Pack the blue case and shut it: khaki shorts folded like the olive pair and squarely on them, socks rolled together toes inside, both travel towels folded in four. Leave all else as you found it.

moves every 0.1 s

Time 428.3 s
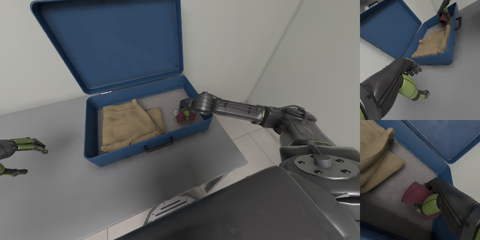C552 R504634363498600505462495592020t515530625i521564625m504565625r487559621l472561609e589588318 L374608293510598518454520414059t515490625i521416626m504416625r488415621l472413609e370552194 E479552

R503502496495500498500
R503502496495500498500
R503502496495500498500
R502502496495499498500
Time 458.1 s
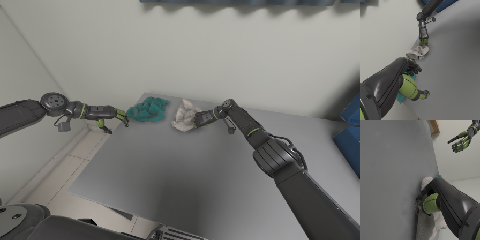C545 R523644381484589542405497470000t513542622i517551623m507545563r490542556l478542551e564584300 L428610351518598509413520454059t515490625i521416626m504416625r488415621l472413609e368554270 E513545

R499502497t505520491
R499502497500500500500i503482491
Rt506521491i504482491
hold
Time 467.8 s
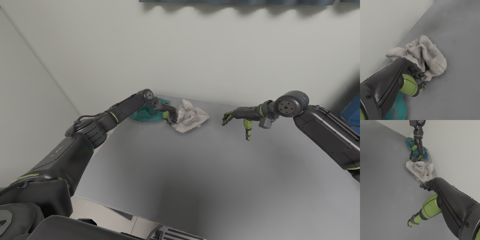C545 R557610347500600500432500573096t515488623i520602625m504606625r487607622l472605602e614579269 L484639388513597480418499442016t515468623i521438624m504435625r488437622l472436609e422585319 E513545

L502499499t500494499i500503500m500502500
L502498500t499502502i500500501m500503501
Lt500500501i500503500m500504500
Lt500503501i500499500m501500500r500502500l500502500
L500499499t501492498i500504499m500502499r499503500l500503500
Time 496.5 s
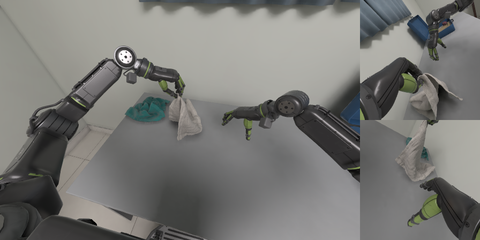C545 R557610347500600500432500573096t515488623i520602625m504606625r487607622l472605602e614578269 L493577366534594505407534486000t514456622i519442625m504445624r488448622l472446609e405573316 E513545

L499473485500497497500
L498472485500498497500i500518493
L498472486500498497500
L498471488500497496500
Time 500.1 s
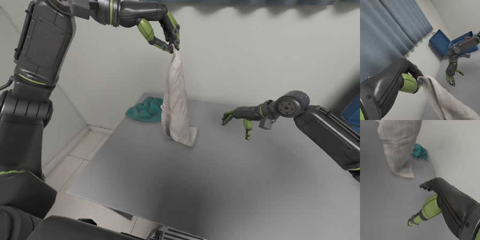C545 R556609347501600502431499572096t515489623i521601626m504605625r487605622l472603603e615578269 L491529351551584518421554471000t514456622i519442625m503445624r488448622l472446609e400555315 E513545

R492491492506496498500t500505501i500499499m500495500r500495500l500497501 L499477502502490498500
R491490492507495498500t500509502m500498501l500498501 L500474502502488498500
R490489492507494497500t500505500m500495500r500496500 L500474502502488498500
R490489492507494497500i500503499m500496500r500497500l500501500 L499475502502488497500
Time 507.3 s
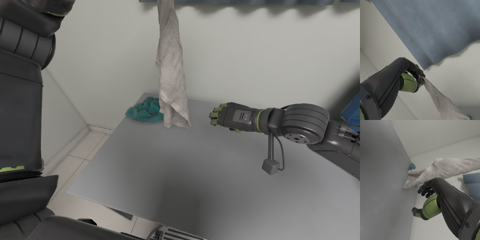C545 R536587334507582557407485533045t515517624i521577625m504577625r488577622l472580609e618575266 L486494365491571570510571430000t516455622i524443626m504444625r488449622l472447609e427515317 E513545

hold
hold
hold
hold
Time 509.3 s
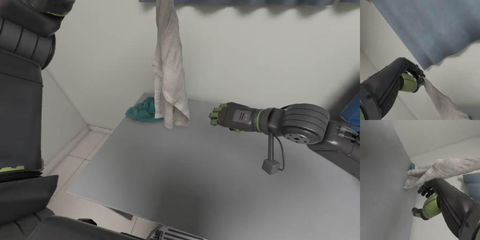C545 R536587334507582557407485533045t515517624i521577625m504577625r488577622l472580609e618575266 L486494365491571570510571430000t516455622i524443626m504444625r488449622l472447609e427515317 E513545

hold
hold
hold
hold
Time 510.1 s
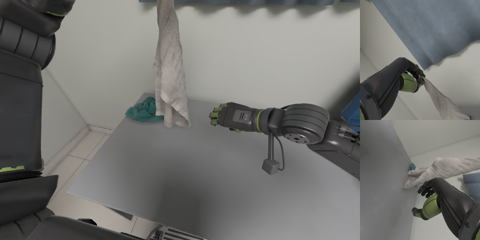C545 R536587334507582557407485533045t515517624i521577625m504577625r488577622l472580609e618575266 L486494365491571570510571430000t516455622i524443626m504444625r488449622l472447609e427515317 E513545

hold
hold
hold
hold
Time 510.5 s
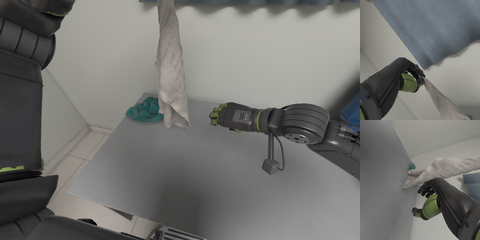C545 R536587334507582557407485533045t515517624i521577625m504577625r488577622l472580609e618575266 L486494365491571570510571430000t516455622i524443626m504444625r488449622l472447609e427515317 E513545

hold
hold
hold
hold
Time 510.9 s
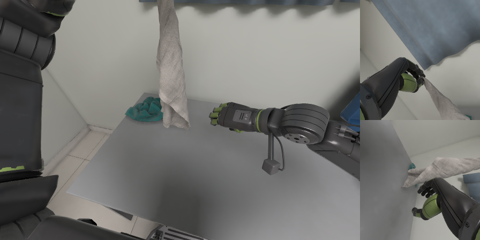C545 R536587334507582557407485533045t515517624i521577625m504577625r488577622l472580609e618575266 L486494365491571570510571430000t516455622i524443626m504444625r488449622l472447609e427515317 E513545

hold
hold
hold
hold
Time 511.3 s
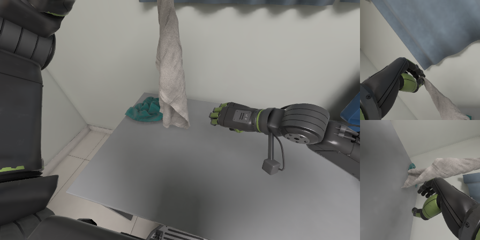C545 R536587334507582557407485533045t515517624i521577625m504577625r488577622l472580609e618575266 L486494365491571570510571430000t516455622i524443626m504444625r488449622l472447609e427515317 E513545

hold
hold
hold
hold
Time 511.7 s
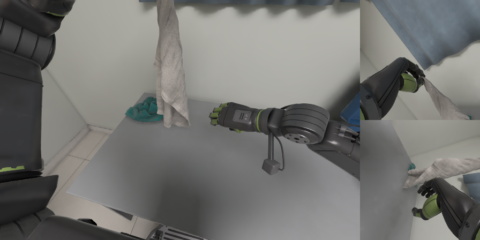C545 R536587334507582557407485533045t515517624i521577625m504577625r488577622l472580609e618575266 L486494365491571570510571430000t516455622i524443626m504444625r488449622l472447609e427515317 E513545

hold
hold
hold
hold
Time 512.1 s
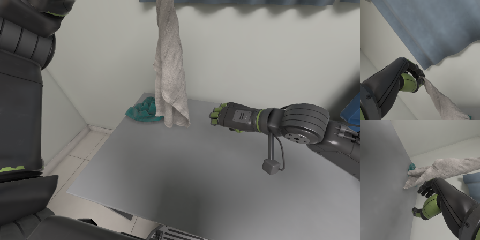C545 R536587334507582557407485533045t515517624i521577625m504577625r488577622l472580609e618575266 L486494365491571570510571430000t516455622i524443626m504444625r488449622l472447609e427515317 E513545

hold
hold
hold
R503499499499501501500 L502499500500502500500
R507499498498503502500 L506499501500505500500
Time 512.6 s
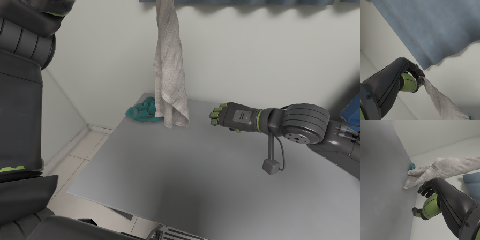C545 R536587333507582557407485534045t515517624i521577625m504577625r488577622l472580609e618575265 L487494365491571570509571430000t516455622i524443626m504444625r488449622l472447609e427515317 E513545

R512499497498504503500 L510499501499508500500
R516499496498506503500 L513499501499510500500
R518499496497507503500 L514499501499511500500
R517499496497506503500 L514499501499512500500
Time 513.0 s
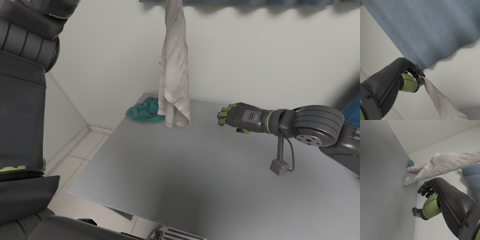C545 R543588332508584553411482542045t515517624i521577625m504577625r488577622l472580609e621574260 L493494366501572570499570428000t516455622i524443626m504444625r488449622l472447609e427517318 E513545

R516500497497506504500 L512499501499512500500
R516500497497506504500 L511500500499512499500
R516500497497506504500 L511500499499511499500
R515500498497507503500 L511500499499511500500e497504501
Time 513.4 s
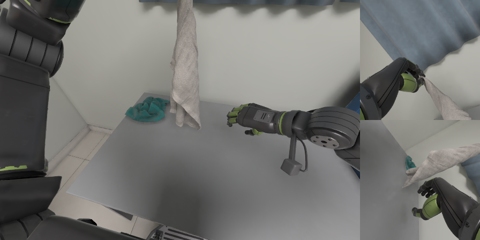C545 R549588331507587549416479550045t515517624i521577625m504577625r488577622l472580609e624573253 L498494366512573568488569428000t516455622i524443626m504444625r488449622l472447609e426520319 E513545

R514500498497507503500 L510500498499512500500
R514500498497506504500 L508500498499512500500
R514500498497506504500 L508501498499511500500
R513500498497506503500 L508501497499511500500
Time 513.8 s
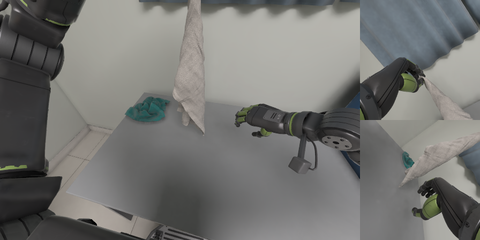C545 R556588331507589544422477558045t515517624i521577625m504577625r488577622l472580609e626571248 L503495366523574563475567430000t516455622i524443626m504444625r488449622l472447609e425523320 E513545

R512500498497506503500 L508503496498512501500
R511500498497506503500 L507505496498512501500
R510500499497506504500 L506508495499511501500
R508500499497506504500 L506510493499511500500
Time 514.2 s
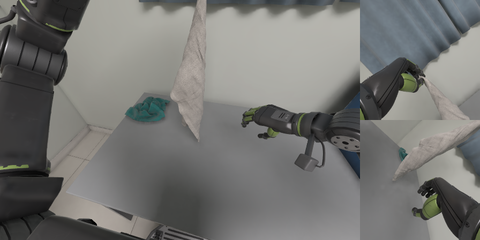C545 R561589330506592539429476566045t515517624i521577625m504577625r488577622l472580609e627570244 L507497365532576557462565434000t516455622i524443626m504444625r488449622l472447609e423526321 E513545

R508500499497506503500 L506511493498512500500
R507501500497506503500 L505512493498512501500
R507501500497506503500 L503512492499511501500
R506501500497506502500 L502513492498511501500
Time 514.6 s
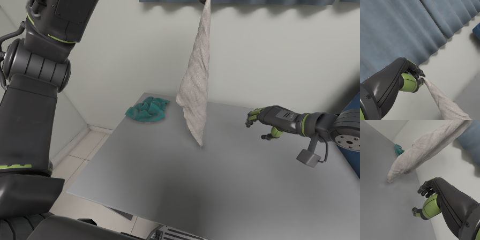C545 R566590330504594534438476574045t515517624i521577625m504577625r488577622l472580609e628570242 L511503361541578548450563441000t516455622i524443626m504444624r488449622l472447609e421532322 E513545

R506501500497506501500 L501514492498511501500
R506502501497507501500 L500514492498510501500
R506502502497507502500 L498514491499509502500e490509499
R505503502497507502500 L498514490499508502500
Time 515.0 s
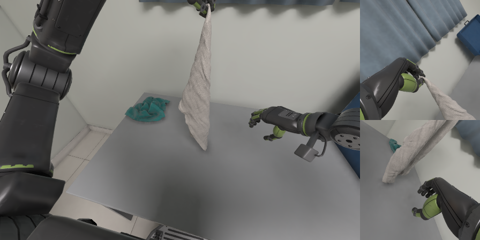C545 R569591330505596529446478581045t515517624i521577625m504577625r488577622l472580609e628570242 L512510358546580540440560448000t516455622i524443626m504444624r488449622l472447609e418537323 E513545

R505504501498506501500 L497514489498507502500
R505504501498506501500 L497515489498506502500
R505504502497506501500 L497514488499506502500
R505504503497505501500 L498514488498506502500
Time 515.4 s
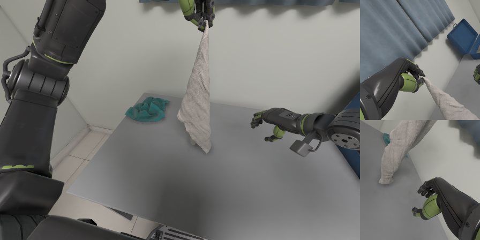C545 R571594331505597525454480587045t515517624i521577625m504577625r488577622l472580609e628570243 L511517353547582534433557453000t516455622i524443626m504444624r488449622l472447609e414542322 E513545

R505504503498505501500 L497514488498505502500
R504504502498505501500 L497514488499505502500
R504504501498506501500 L497514487499506501500
R504504502498505501500 L497513488499505501500
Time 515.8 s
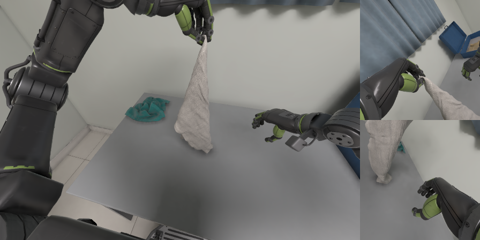C545 R574596332505598521462483591045t515517624i521577625m504577625r488577622l472580609e627571243 L510524348547584528428555458000t516455622i524443626m504444624r488449622l472447609e412546322 E513545

R502502501498503501500 L497507492499503501500
hold
hold
L500499499
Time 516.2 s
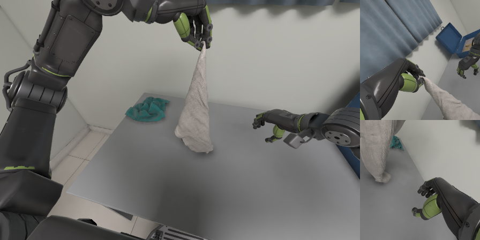C545 R574597333505598519465484592045t515517624i521577625m504577625r488577622l472580609e627572244 L510526346547584526426554459000t516455622i524443626m504444624r488449622l472447609e411547321 E513545

hold
hold
hold
hold
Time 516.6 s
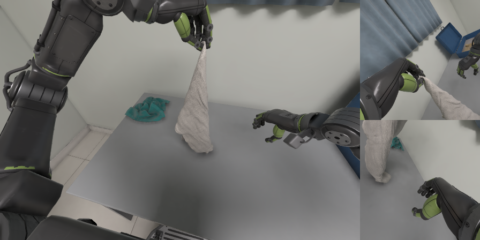C545 R574597333505598519464484592045t515517624i521577625m504577625r488577622l472580609e627572244 L510526346547584526426554459000t516455622i524443626m504444624r488449622l472447609e411547321 E513545

L499499499
hold
R500500500500501500500 L498501497500501500500
R501501501499503500500 L498507493500503501500
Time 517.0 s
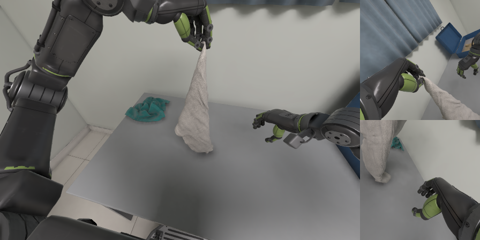C545 R574597333505598519465484592045t515517624i521577625m504577625r488577622l472580609e627572244 L510526346547584526426554459000t516455622i524443626m504444624r488449622l472447609e410547321 E513545

R503503502499505500500 L497513490500505502500
R504504503498505501500 L496515488499505502500
R503505502498505501500 L496514488499505502500
R503504502498505501500 L497513488499506502500
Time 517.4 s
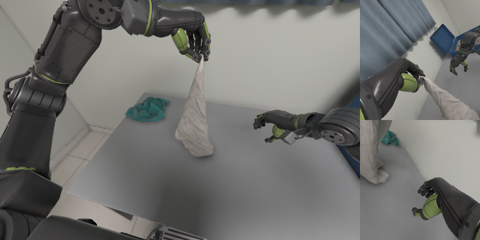C545 R576599334505599516471486595045t515517624i521577625m504577625r488577622l472580609e627573245 L509532342546586522422551463000t516455622i524443626m504444624r488449622l472447609e408551320 E513545

R504504502497506501500 L497514489499505502500
R504504503497506501500 L497515488499504502500
R503504503498505501500 L497515488499504502500
R502503502498505501500 L497514488499504502500
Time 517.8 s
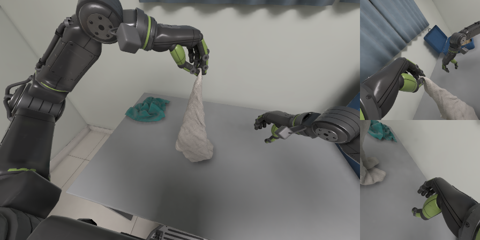C545 R578601335505599512480490597045t515517624i521577625m504577625r488577622l472580609e626574247 L508540337545588518418548469000t516455622i524443626m504444624r488449622l472447609e406554319 E513545

R502503501498505501500 L497514489499504502500
R502503502498505501500 L497515488499503502500
R502503502497505501500 L497515488499503502500
R502502502498506502500 L497515488499504502500
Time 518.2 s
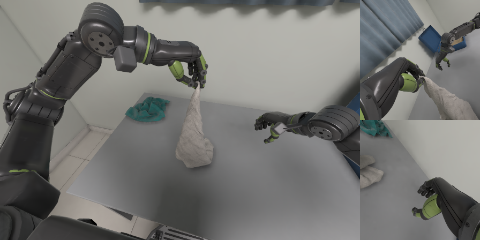C545 R579603336504600508488493599045t515517624i521577625m504577625r488577622l472580609e625575249 L507547332543589514415545473000t516455622i524443626m504444624r488449622l472447609e403558318 E513545

R502502501498506501500 L497515489499504502500
R501502501498505501500 L497514489500504502500
R501501501498505501500 L497514488500504502500
R501501500497505501500 L497515489499503502500e492504495
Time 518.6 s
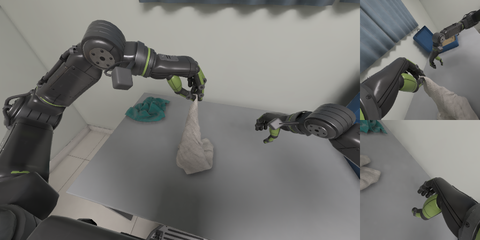C545 R580605337502600504496496600045t515517624i521577625m504577625r488577622l472580609e624575251 L506553327541591511412542477000t516455622i524443626m504444624r488449622l472447609e401561316 E513545

R500500500497505501500 L497515489499503502500
R500499500498505501500 L497515489499504502500
R500499500499504501500 L498516489499504502500
L498516490500503502500
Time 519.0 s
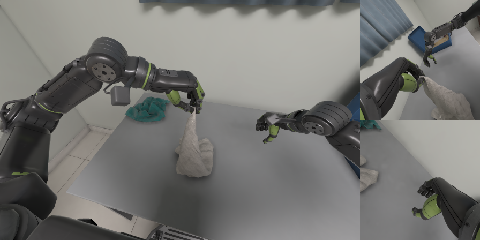C545 R580605337501600501503499600045t515517624i521577625m504577625r488577622l472580609e624576253 L505561323539592508410539481000t516455622i524443626m504444624r488449622l472447609e399563314 E513545

L497515489500503503500
R499499499500500500500 L497515489499503503500
L498516490499503503500
L498516491500502503500
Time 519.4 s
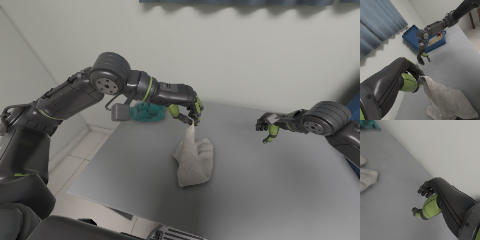C545 R580605337500600501504499600045t515517624i521577625m504577625r488577622l472580609e623576253 L504567319535593506408536485000t516455622i524443626m504444624r488449622l472447609e397566313 E513545

L498516490500502503500
L498515490500502503500
L498515491500502503500
L498517490499502503500
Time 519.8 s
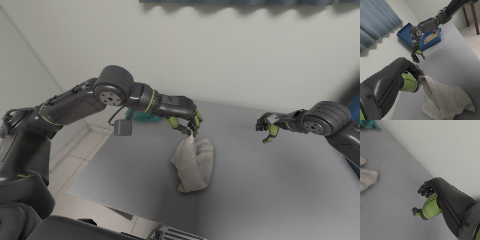C545 R580605337500600501504499600045t515517624i521577625m504577625r488577622l472580609e623576253 L503575315531595505406531488000t516455622i524443626m504444624r488449622l472447609e397568312 E513545

L498517491499501503500
L498516491500501503500
L498515492500502503500
L498512493
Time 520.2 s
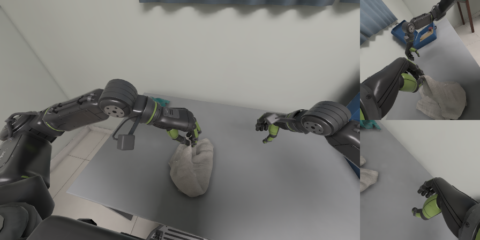C545 R580605337500600501504499600045t515517624i521577625m504577625r488577622l472580609e623576253 L503583312527596503404527490000t516455622i524443626m504444624r488449622l472447609e396570311 E513545

L499507495500501501500
hold
L500500499
hold
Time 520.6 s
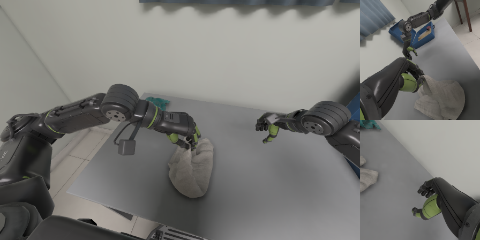C545 R580605337500600501504499600045t515517624i521577625m504577625r488577622l472580609e623576253 L503585311526597503404526490000t516455622i524443626m504444624r488449622l472447609e396571311 E513545

hold
hold
hold
L496503498
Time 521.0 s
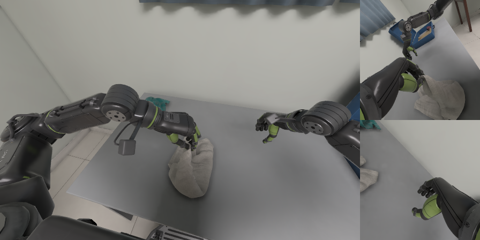C545 R580605337500600501504499600045t515517624i521577625m504577625r488577622l472580609e623576253 L502585311526597503404526490000t516455622i524443626m504444624r488449622l472447609e396571311 E513545

R499499500500499500500t500501500l500499500 L491508498500500501500
R498499500i500499500m500499500 L486514497
R497499500500498500500r500499500 L483518497499500501500
R496499500500498500500t500505500i500497500m500498500 L481520497499500502500
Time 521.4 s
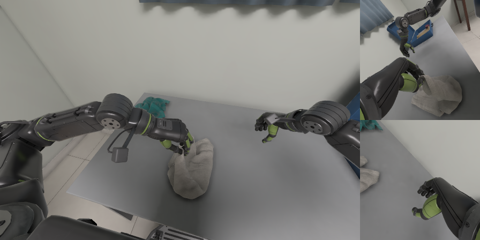C545 R579605338500600500501500600043t515518624i521576625m504576625r488577622l472579609e623576253 L497592310524597502404524490000t516455622i524443626m504444624r488449622l472447609e390573305 E513545

R496500501500498500500t500501500i500499500m500499500l500499500 L481520497
R496501501500498500500t500499500 L481520498500500502500
R496500501500498500500t500498500r500499500 L481519499
R496500501500498500500 L480519499500500501500
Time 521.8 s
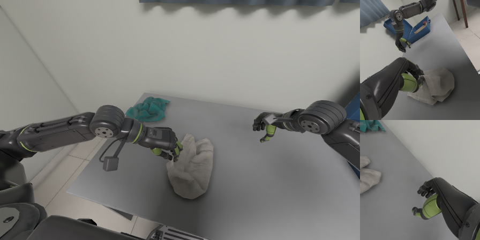C545 R578606339500600500498500600042t515518624i521575625m504575625r488576622l472578609e623577254 L488601309522598502403522490000t516455622i524443626m504444624r488449622l472447609e382572296 E513545

R495501501500498500500t500501500i500499500l500499500 L480520499500500502500
R494501501500498500500 L480520500
R494501501 L479520501500500502500
R495501501500499500500m500499500 L479520501500499502500
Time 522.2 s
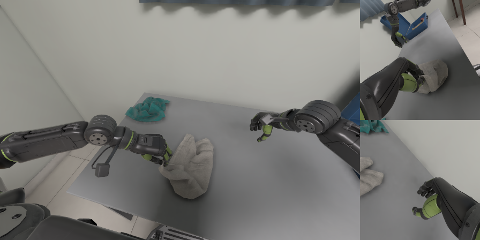C545 R576606339500600500496500600041t515519624i521574625m504575625r488576622l472577609e622577256 L481609310520598502402520490000t516455622i524443626m504444624r488449622l472447609e376569287 E513545

R495501501500498500500t500501500r500499500 L479520501
R495501501500498500500 L479520501500499501500
R495501501500498500500l500499500 L479520502
R495501501500498500500 L479519502500499502500
